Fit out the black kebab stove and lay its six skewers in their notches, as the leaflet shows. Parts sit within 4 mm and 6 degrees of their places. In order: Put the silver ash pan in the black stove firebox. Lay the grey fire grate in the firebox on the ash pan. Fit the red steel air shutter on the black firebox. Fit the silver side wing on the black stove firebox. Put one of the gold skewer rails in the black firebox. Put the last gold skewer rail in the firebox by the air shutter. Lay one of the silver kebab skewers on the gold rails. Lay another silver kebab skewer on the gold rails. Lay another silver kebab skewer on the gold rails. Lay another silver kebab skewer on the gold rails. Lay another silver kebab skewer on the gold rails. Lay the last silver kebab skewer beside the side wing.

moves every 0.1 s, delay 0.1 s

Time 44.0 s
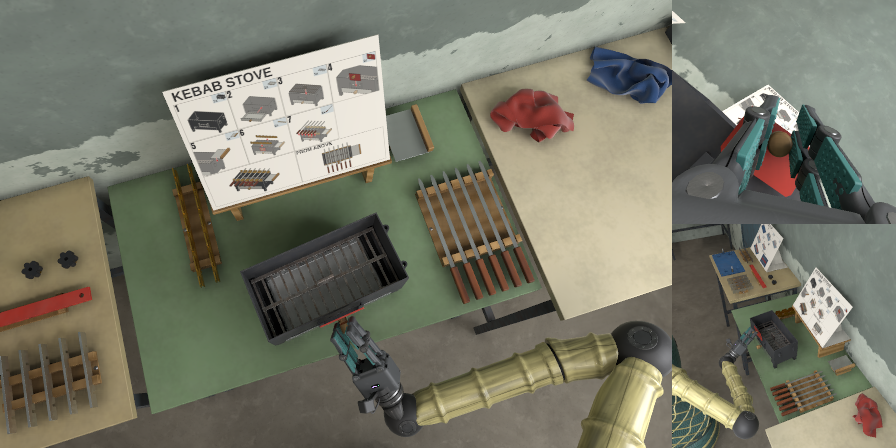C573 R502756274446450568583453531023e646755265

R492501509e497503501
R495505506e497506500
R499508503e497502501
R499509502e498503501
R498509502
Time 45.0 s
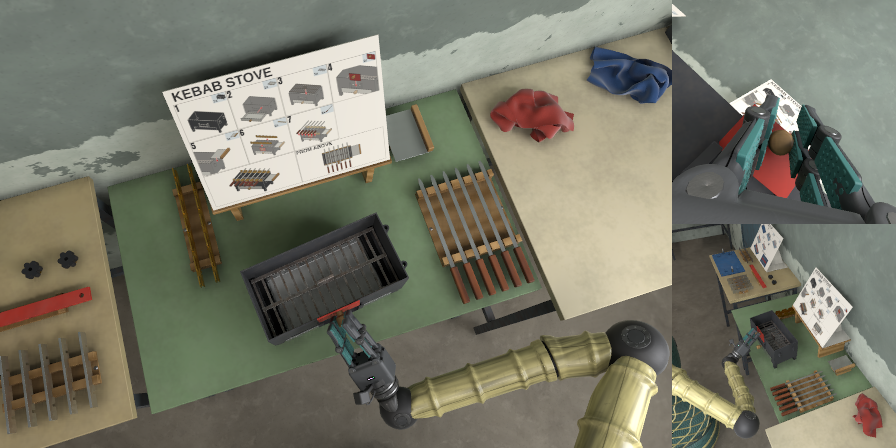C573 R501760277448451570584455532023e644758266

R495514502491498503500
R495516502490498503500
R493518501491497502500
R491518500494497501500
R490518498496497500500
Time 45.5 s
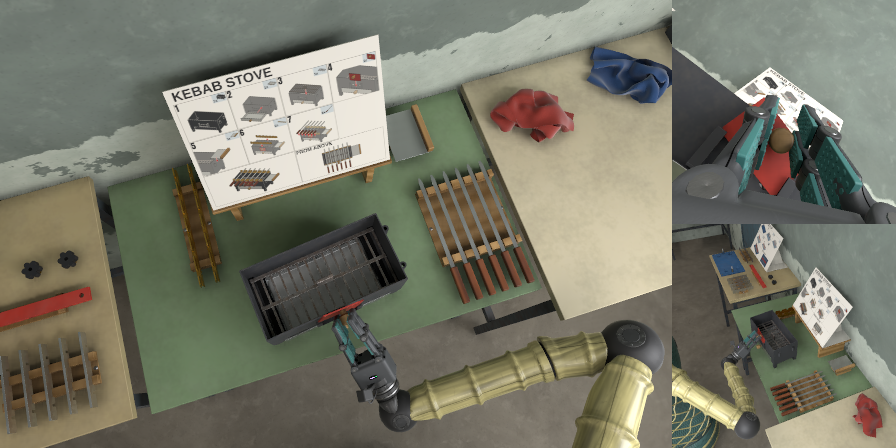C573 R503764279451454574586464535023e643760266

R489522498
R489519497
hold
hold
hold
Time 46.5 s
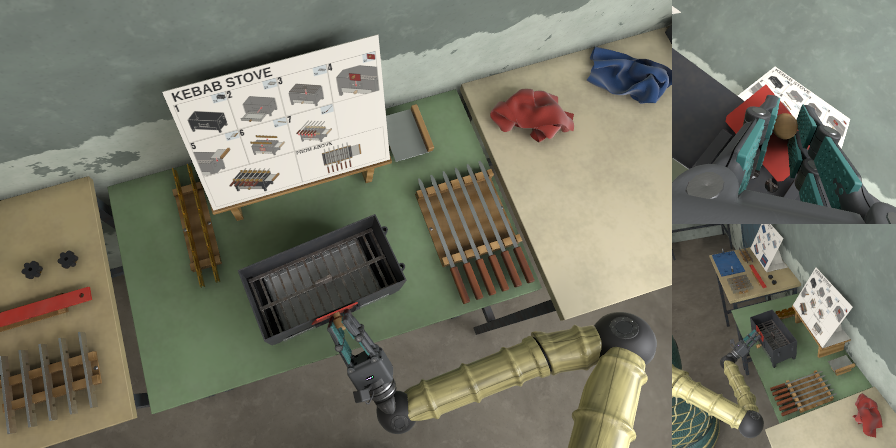C573 R499762278448458574585465539022e639759269

R505481503e517491491
R511486504500500500500e513494492
R509494503501500498500e509493495
R499497498503500495500
R495501495503500494500
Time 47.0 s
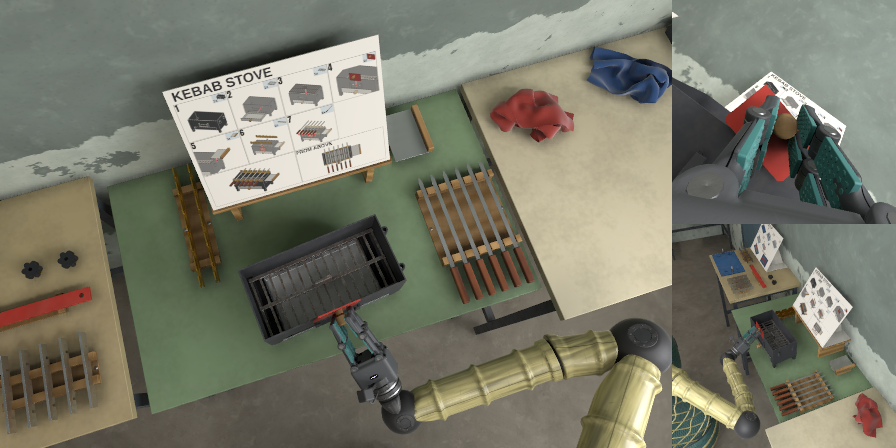C573 R502755279448458574584462538022e645755266

R498504496503500494500
R502504499503500493500
R503504499503500493500
R500503497504500493500
R498504496504500493500
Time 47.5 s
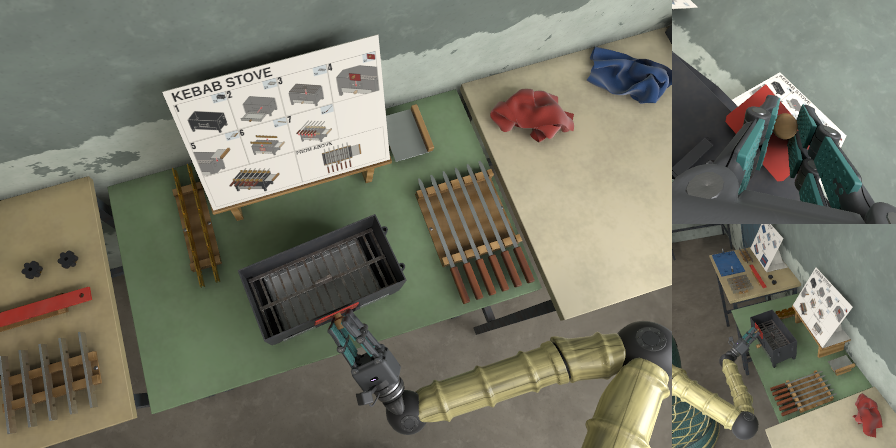C573 R501758277442461572579450536022e648752265

R500504497503500494500
R501504498503500494500
R500503498503500493500
R499503498503500493500
R500504498503500494500
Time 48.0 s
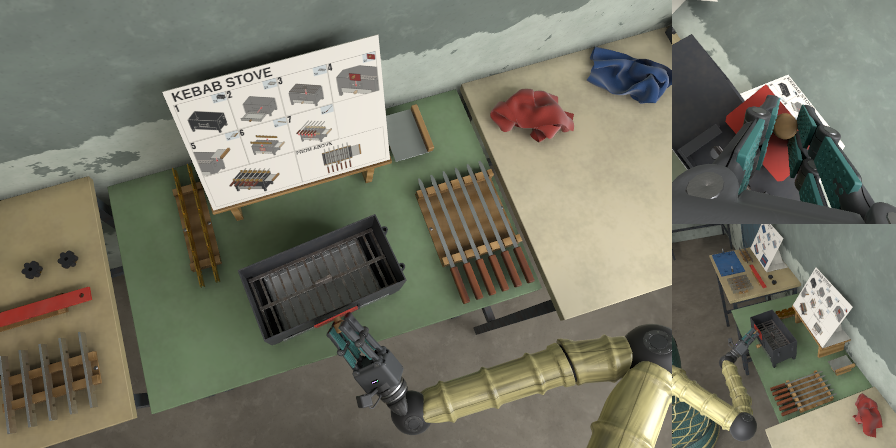C573 R501760276438464570572438532022e650750263

R500504498503500494500
R500503498502500495500
R500501498501500497500
hold
hold
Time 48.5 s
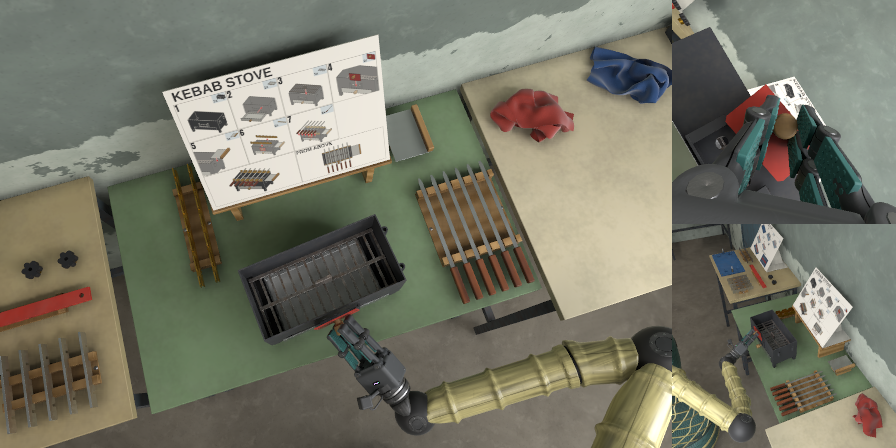C573 R501761275435467568566431529022e652749262

R500495505502500503500
R501490510503500505500
R500495510
R498503507
R498507503
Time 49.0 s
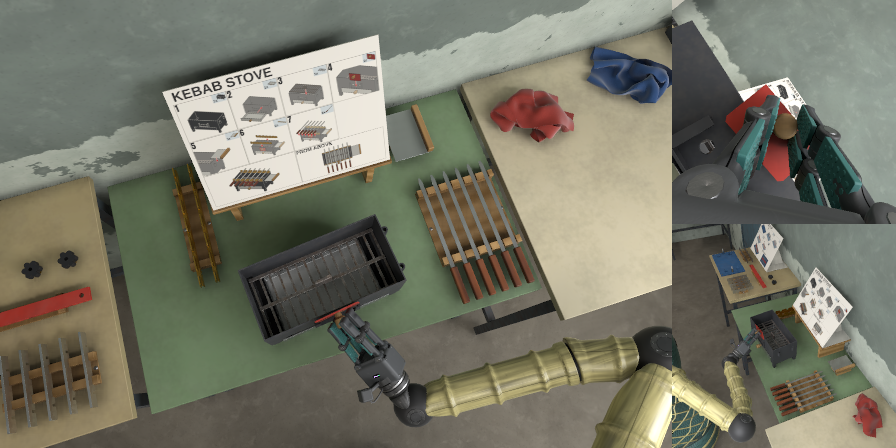C573 R502760278437463568569433528022e652749262

R498509502500500501500
R498509502
R498509502
R497507501499499500500e499507499
R496505501498499501500e498505501
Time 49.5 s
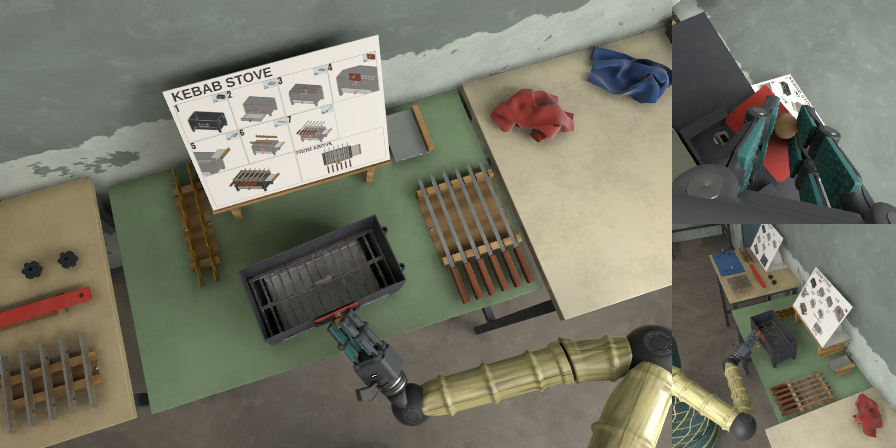C573 R501764279437463569569434528022e650752263

R497505502496499503500e498503502
R499506503495499504500
R501508503494499504500
R502509503494499504500
R501510502495499504500
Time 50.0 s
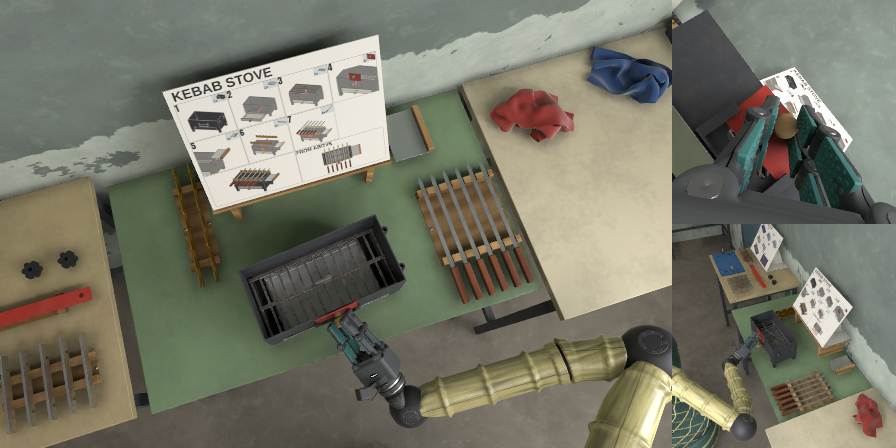C573 R502768279439466571573441535022e650754263

R500512502495500503500
R500513502
R499512502
R499507501
hold
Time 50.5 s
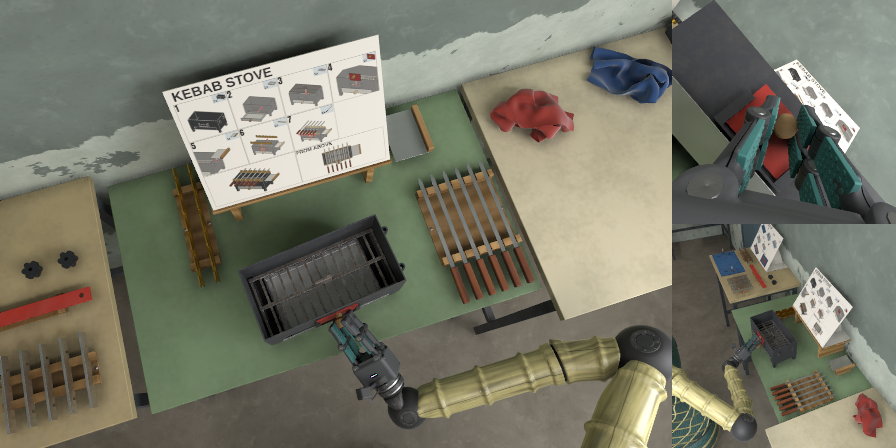C573 R502773279440467573575445536022e648756263

hold
R499501501499499499511
hold
R499500501
hold
hold
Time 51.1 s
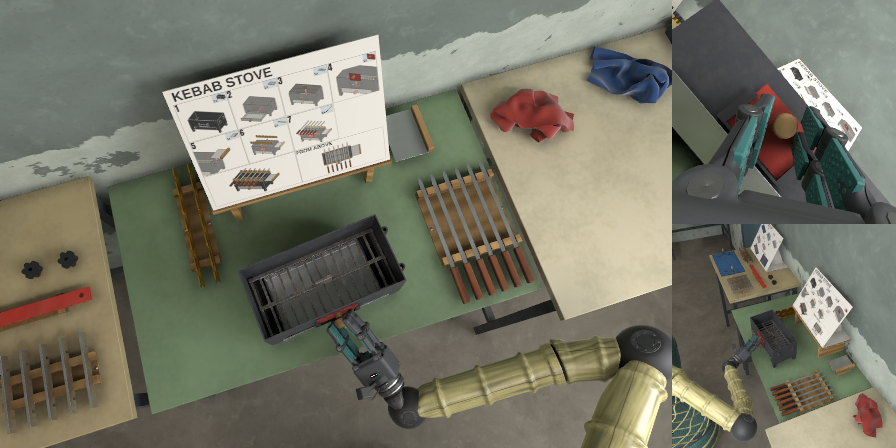C573 R502774279439468573574444537033e649756263

hold
R506503493
R514507485
R519508484
R523508489500501499500
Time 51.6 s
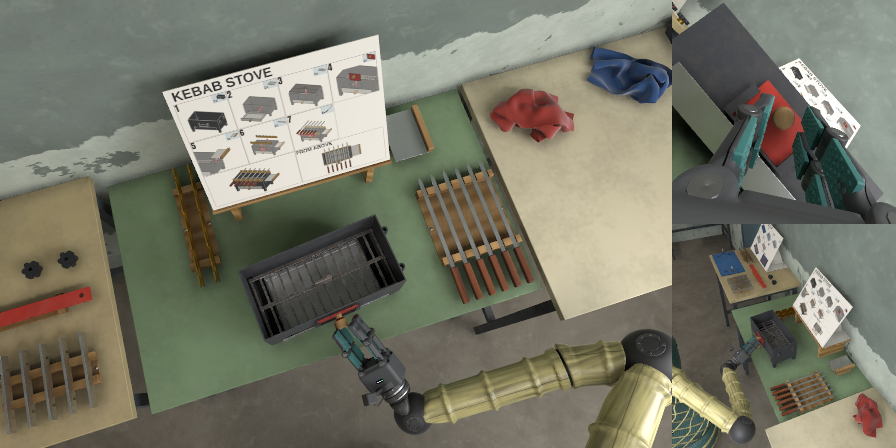C573 R506776275439468573574444538033e651756261

R532509500499501498500
R541508511498502497500
R545507520497503495500
R544507525496504494500
R544505528496504494500
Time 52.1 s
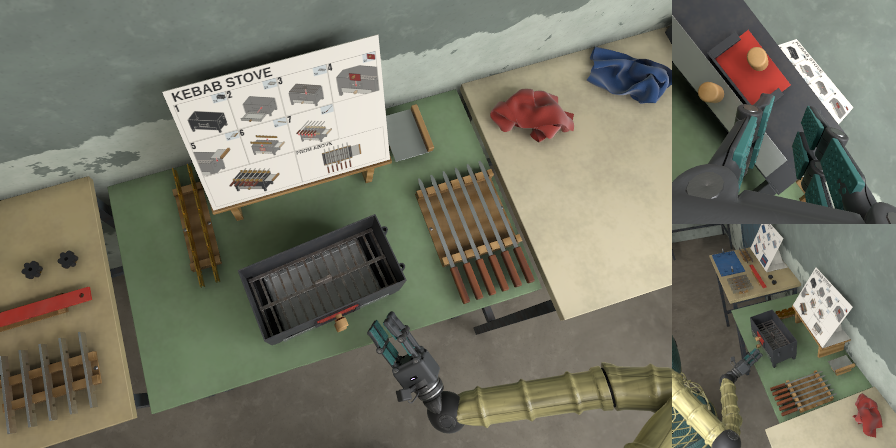C573 R526780280440475576572441537033e669749247

R543504531495505493500
R541503533494505492500
R539501535494506492500
R537500537493507491500
R533499539492507489500
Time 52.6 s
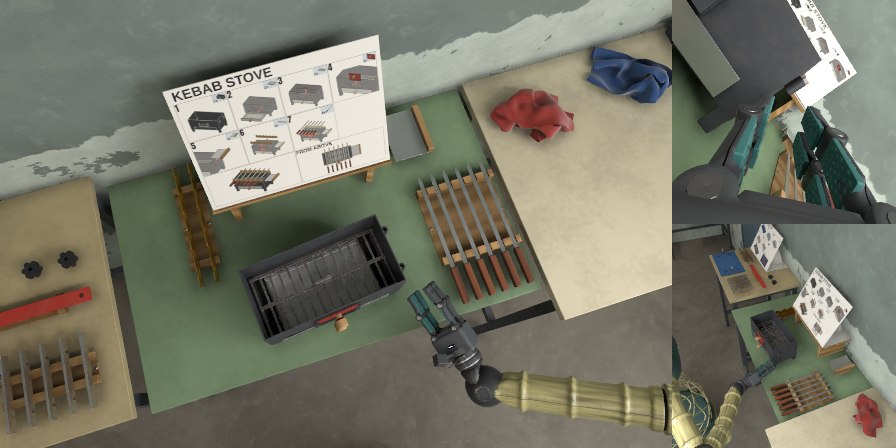C573 R551782300446493584566434536033e688737223

R528496541491508488500
R522494540490509488500
R514492539489510488500
R507491537489510489500
R501490535488510489500
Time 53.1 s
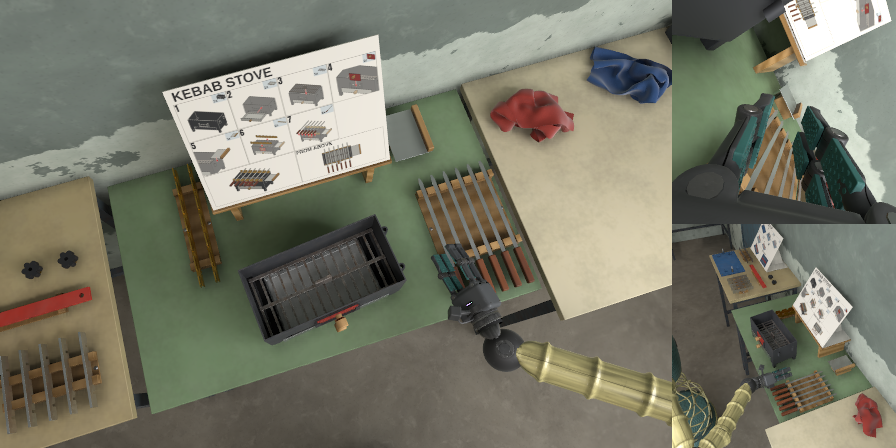C573 R562779323462519591557428539033e688735221

R498489533487510489500
R495489531487510490500e479499533
R493490530487511491500e475499536
R491490529487511492500e470497539
R488489529486511493500e466494542
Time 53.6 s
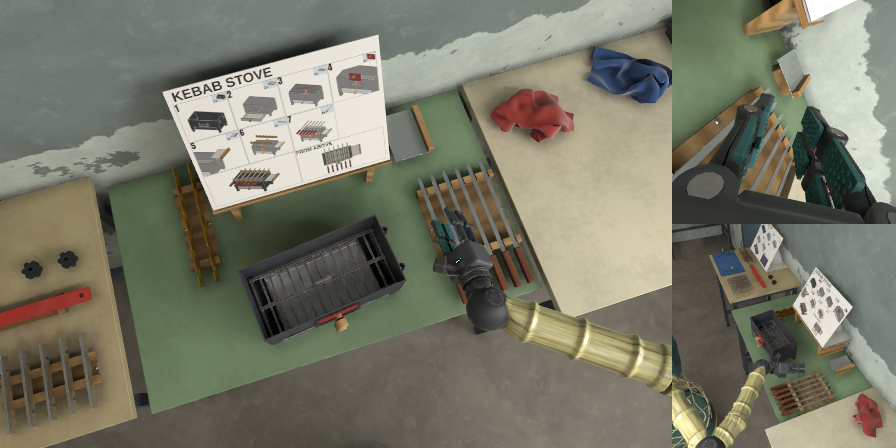C573 R561774339482543589553428545033e680734234

R487489528486512494500
R488489528486512495500
R490490527486512497500
R489490527486513499500
R489492528486513501500
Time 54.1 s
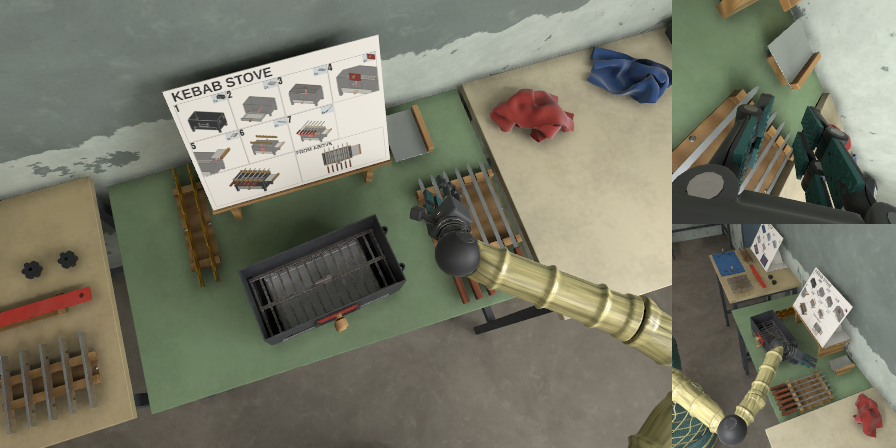C573 R555768356506568574560439551033e658728258

R490493528487512503500
R493493528488512505500
R495495529489512507500e472499519
R496497530490512510500
R498499530491511511500
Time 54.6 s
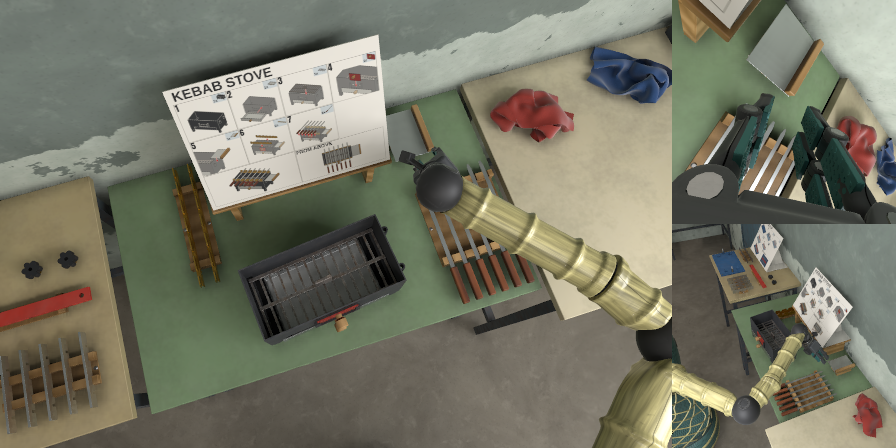C573 R552766371512583555576457549033e645726269

R499499531493511512500
R500501532495510514500
R501504533497509515500
R503507534498509515500
R503512535499508515500
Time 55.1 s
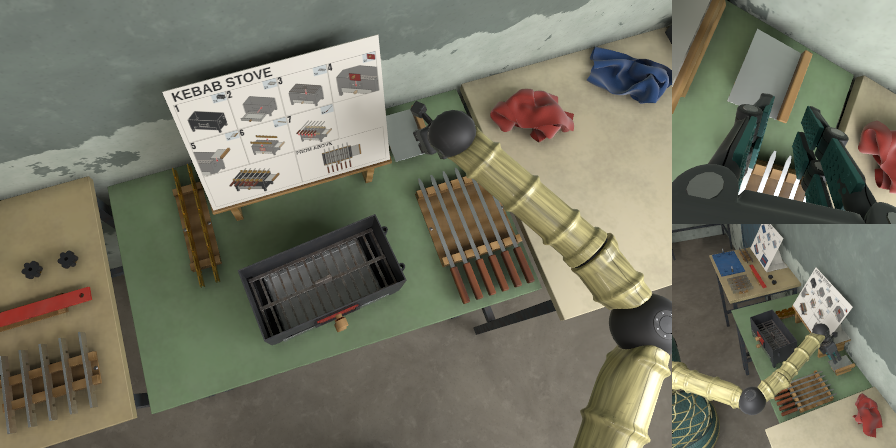C573 R552768389499590543592484536033e634727275

R502516533501506513500e490516506
R500518524502503508500
R499516514502501504500
R499509506
hold
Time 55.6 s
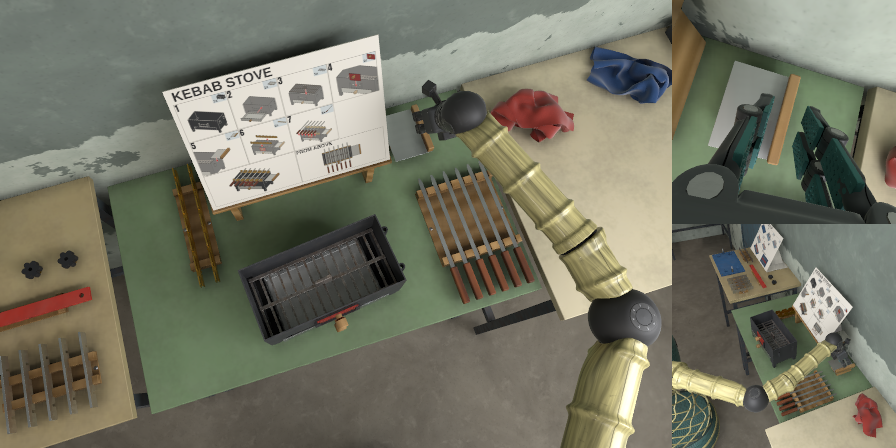C573 R553776402487589543596501529033e628733278

hold
R499499499
hold
hold
R499498499
R498498499
